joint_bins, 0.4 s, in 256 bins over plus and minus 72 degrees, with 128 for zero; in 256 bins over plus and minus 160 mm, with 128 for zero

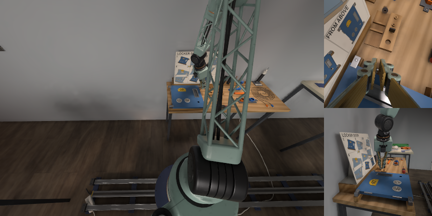R joints 36 44 110 -57 26 117, 589 -566 100, -8 -40 -91, -98 20 0, 8. Torso joints 149. Base. Camera 47 174 774, 56 -30 -77, -47 -88 0

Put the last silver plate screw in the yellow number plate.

120 136 121 123 149 161 0 128 128 128 128
